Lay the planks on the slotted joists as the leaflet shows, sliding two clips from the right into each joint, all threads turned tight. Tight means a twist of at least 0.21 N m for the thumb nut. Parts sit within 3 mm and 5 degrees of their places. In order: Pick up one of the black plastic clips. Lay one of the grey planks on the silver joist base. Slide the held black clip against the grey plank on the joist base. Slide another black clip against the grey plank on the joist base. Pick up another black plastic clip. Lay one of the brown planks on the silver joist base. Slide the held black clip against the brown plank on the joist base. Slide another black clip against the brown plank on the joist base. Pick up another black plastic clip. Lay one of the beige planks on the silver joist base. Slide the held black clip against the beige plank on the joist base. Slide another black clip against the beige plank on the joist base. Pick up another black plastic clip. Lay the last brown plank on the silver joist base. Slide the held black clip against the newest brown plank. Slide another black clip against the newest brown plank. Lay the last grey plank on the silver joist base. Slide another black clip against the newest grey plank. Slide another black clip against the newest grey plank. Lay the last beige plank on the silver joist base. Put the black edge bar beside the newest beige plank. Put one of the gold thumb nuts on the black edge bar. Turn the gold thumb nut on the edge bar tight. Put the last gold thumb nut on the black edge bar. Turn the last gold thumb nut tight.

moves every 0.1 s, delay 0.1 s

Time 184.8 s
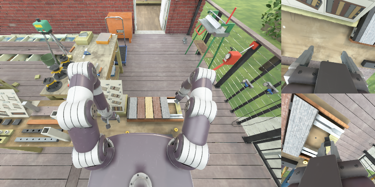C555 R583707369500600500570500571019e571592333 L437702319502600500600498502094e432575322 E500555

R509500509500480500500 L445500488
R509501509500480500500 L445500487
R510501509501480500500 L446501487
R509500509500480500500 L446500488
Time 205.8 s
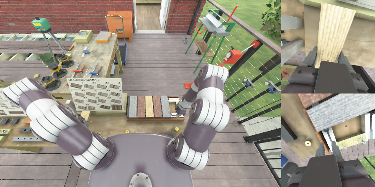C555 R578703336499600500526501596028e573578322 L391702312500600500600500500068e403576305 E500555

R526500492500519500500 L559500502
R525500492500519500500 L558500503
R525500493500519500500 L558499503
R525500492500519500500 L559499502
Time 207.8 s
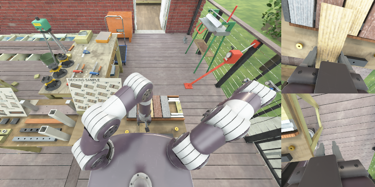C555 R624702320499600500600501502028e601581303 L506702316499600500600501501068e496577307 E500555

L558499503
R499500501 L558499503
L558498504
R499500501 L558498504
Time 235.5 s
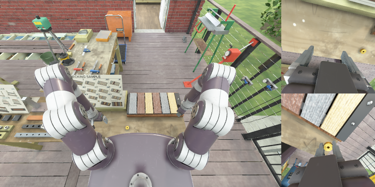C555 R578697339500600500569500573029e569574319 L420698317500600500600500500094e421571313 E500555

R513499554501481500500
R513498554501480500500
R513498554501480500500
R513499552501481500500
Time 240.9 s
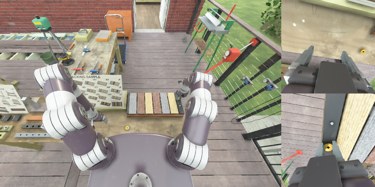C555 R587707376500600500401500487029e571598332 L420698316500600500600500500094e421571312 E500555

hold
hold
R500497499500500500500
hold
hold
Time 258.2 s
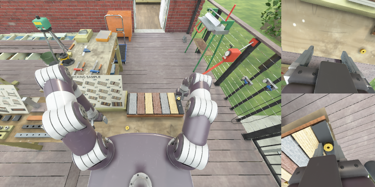C555 R587708376500600499600500501037e571599332 L420699316500600500600500500094e421571313 E500555

R500499499500445499500
R500499499500445500500
R500499499500445500500
R500499499500445500500
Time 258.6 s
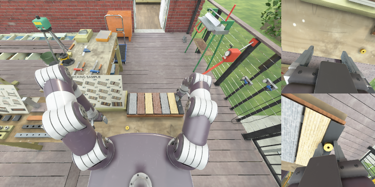C555 R587708376500600500570500572037e571599332 L420699316500600500600500500094e421571313 E500555

R500499499500445500500
R500499499500445500500
R500499499500446499500
R500499499501446499500
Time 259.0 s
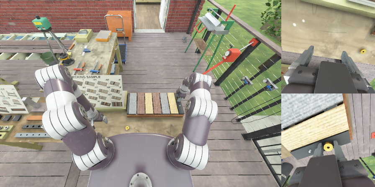C555 R587708376500600499499501600037e571599332 L420699316500600500600500500094e421571313 E500555

R499499499500445500500
R500499499500449500500
R500499499500467500500
R500499499500487500500
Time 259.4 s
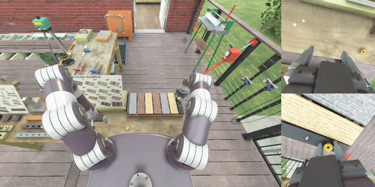C555 R587708376500600500437500578037e571599332 L420699316500600500600500500094e421571313 E500555

hold
R500499499500500500463
hold
hold
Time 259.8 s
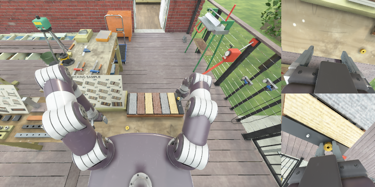C555 R587708376500600499435500576027e571599332 L420699316500600500600500500094e421571313 E500555

hold
R500499499501504500500
R500499499501522500500
R500499499500542500500
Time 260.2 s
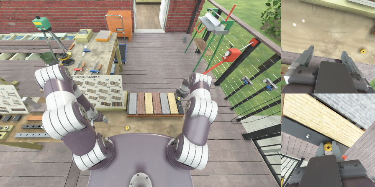C555 R587708376500600500445500584027e571599332 L420699316500600500600500500094e421571313 E500555

R500499499500553500500
R500499499501555500500
R500499499501554500500
R500499499501554501500
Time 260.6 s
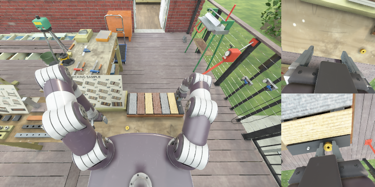C555 R587708376500600499518501598027e571599332 L420699316500600500600500500094e421571312 E500555

R500499499501555501500
R500499499501555500500
R500499499500555500500
R500499499501555500500
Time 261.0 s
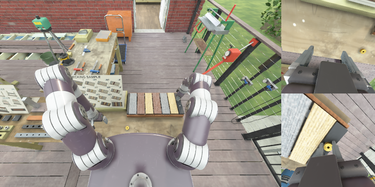C555 R587708376500600499582500557027e571599332 L420699316500600500600500500094e421571312 E500555

R500499499501555500500
R500499499501555500500
R500499499501555500500
R500499499501555500500
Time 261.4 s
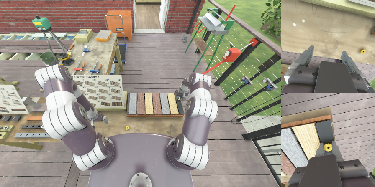C555 R587708376500600499598500481027e571599332 L420699316500600500600500500094e421571312 E500555

R500499499501555500500
R500499499501555501500
R500499499501554501500
R500499499501554500500
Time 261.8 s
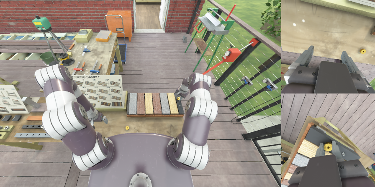C555 R587708376500600499557499418027e571599332 L420699316500600500600500500094e421571312 E500555

R500499499501555500500
R500499499501555500500
R500499499501555500500
R500499499501555500500
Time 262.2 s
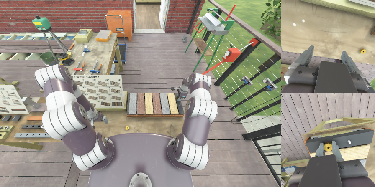C555 R587708376500600499482499402027e571600332 L420699316500600500600500500094e421571312 E500555

R500499499501555500500
R500499499501555500500
R500499499501555500500
R500499499501555500500
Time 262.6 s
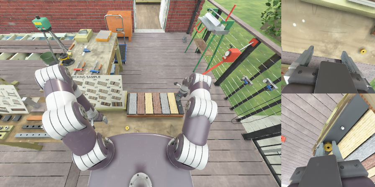C555 R587708376500600499417499444027e571600332 L420699316500600500600500500094e421571312 E500555

R500499499501555500500
R500499499501551500500
R500499499501533500500
hold
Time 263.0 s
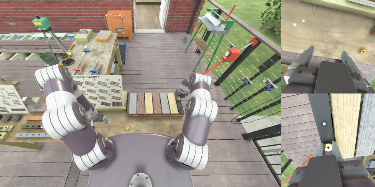C555 R587708376499600499400499507027e571600332 L420699316500600500600500500094e421571312 E500555

hold
hold
R500499499501500500510
hold
hold
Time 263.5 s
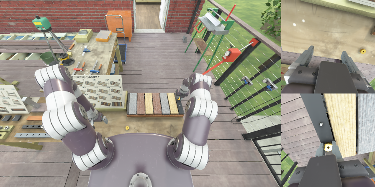C555 R587708376499600500400499509037e571599331 L420699316500600500600500500094e421571312 E500555

hold
R500499499500488499500
R500499499500467499500
R499499499500452500500
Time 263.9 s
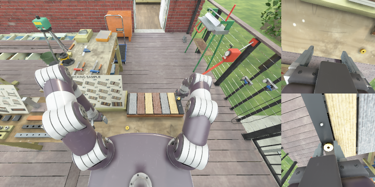C555 R587708376500600500400500497037e571599332 L420699316500600500600500500094e421571313 E500555

R500499499500446500500
R500499499500445500500
R500499499500445500500
R500499499500446500500
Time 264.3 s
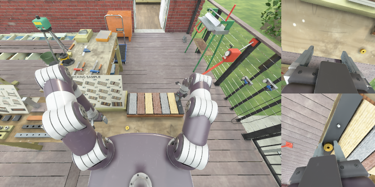C555 R587708376500600500424500435037e571599332 L420699316500600500600500500094e421571313 E500555

R500499499500445499500
R500499499500445499500
R500499499500445500500
R500499499500445500500
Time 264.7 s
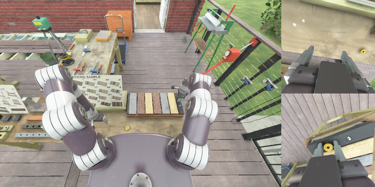C555 R587708376500600500501500400037e571599332 L420699316500600500600500500094e421571313 E500555

R500499499500446500500
R500499499500446500500
R500499499500445499500
R500499499500445499500
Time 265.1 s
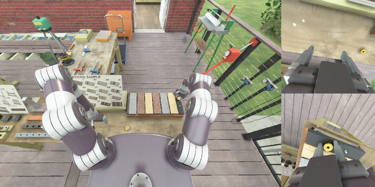C555 R587708376500600500571500430037e571599331 L420699316500600500600500500094e421571313 E500555

R499499499500445499500
R500499499499445500500
R500499499499445500500
R500499499500446500500
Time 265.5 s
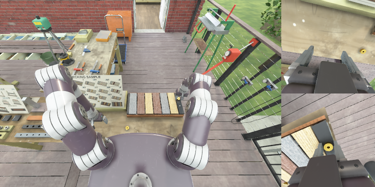C555 R587708376500600499600500501037e571600332 L420699316500600500600500500094e421571313 E500555

R500499499501446500500
R500499499500445499500
R500499499500445499500
R500499499500445500500
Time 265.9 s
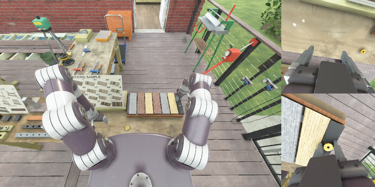C555 R587708376500600500570500572037e571600332 L420698316500600500600500500094e421571313 E500555

R500499499500445500500
R500499499500457500500
R500499499500478500500
R500499499
